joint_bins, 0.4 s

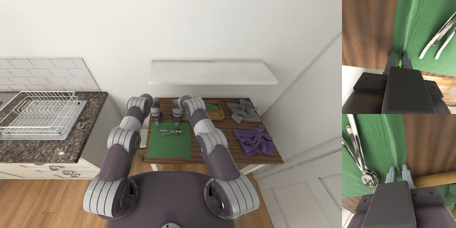R joints -16 83 -8 64 0 40 -74, 567 -45 13, 1 0 -100, 100 1 1, 20. L joints -9 77 2 62 0 40 -81, 570 109 13, -1 0 -100, -100 0 1, 20. Torso joints 807. Base. Head 0 52. Camera 19 0 836, 61 0 -79, 0 -100 0

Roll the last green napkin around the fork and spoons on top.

128 126 129 132 128 125 128 33 127 125 130 133 127 123 130 32 128 128 128 128 128 128
